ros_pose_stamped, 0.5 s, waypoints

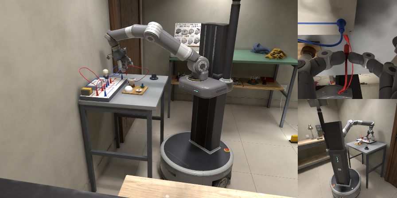R 371 -462 899, -28 18 -94, -74 -67 9, 3, tips 0 -16 159, 30 95 176, 0 11 161, -30 95 176. Base. Camera 1254 1045 1396, -54 -74 -39, -80 59 -1
pose: {position: {x: 0.3708, y: -0.4617, z: 0.8992}, orientation: {x: -0.897, y: 0.408, z: 0.169, w: 0.026}}
gripper: {position: 0.0034}
thumb: {thumb_x: 0.0000, thumb_y: -0.0157, thumb_z: 0.1586}
index: {index_x: 0.0303, index_y: 0.0950, index_z: 0.1764}
middle: {middle_x: 0.0000, middle_y: 0.0111, middle_z: 0.1608}
ring: {ring_x: -0.0303, ring_y: 0.0946, ring_z: 0.1759}
base: {forward: 0.0000, left: 0.0000, turn_left: 0.000}

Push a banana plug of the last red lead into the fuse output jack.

pose: {position: {x: 0.4222, y: -0.4761, z: 0.9483}, orientation: {x: -0.836, y: 0.534, z: 0.121, w: 0.038}}
gripper: {position: 0.0000}
thumb: {thumb_x: 0.0000, thumb_y: -0.0009, thumb_z: 0.1493}
index: {index_x: 0.0303, index_y: 0.0946, index_z: 0.1756}
middle: {middle_x: 0.0000, middle_y: -0.0119, middle_z: 0.1455}
ring: {ring_x: -0.0303, ring_y: 0.0947, ring_z: 0.1758}
base: {forward: 0.0002, left: 0.0000, turn_left: 0.000}
